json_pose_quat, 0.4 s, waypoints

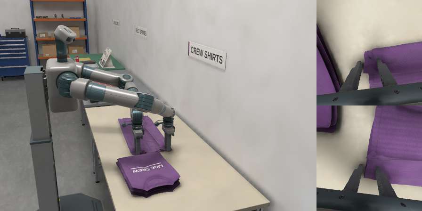R 680 -223 816, 0 1 -100, 4 100 1, 38. L 471 -210 820, 0 0 -100, 5 100 0, 44. Base. Camera 34 -1903 1750, 31 89 -33, 95 -32 1
{"right": {"position": [0.680, -0.223, 0.816], "rotation": [0.001, 0.022, 1.000, 0.003], "gripper": 0.038}, "left": {"position": [0.471, -0.210, 0.820], "rotation": [0.001, -0.023, -1.000, 0.002], "gripper": 0.044}, "base": [0.000, 0.000, 0.000]}

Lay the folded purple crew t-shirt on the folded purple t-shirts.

{"right": {"position": [0.679, -0.221, 0.813], "rotation": [0.001, 0.022, 1.000, -0.002], "gripper": 0.030}, "left": {"position": [0.471, -0.208, 0.816], "rotation": [0.002, -0.023, -1.000, 0.001], "gripper": 0.034}}
